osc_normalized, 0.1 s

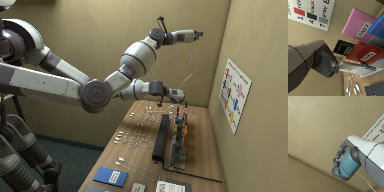R 998 176 629, 70 72 -1, 72 -70 0, 2, tips 25 42 134, 27 73 135, 9 56 78. L 961 215 173, 30 60 -75, -95 15 -26, 0, tips 19 -46 152, 24 -73 155, 9 -56 80. Base. Camera 611 -797 718, 9 89 -44, 100 -10 2

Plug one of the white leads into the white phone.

[0.000, 0.000, 0.000, 0.000, 0.000, 0.000, 0.99, 0.000, 0.000, 0.000, 0.000, 0.000, 0.000, 0.000, 0.000, 0.000, 0.000, 0.000, 0.000, 0.000, 0.000, 0.000, 0.91, 0.005, 0.011, 0.003, 0.000, -0.008, 0.000, 0.000, 0.000, 0.016, 0.000, 0.000, 0.000]
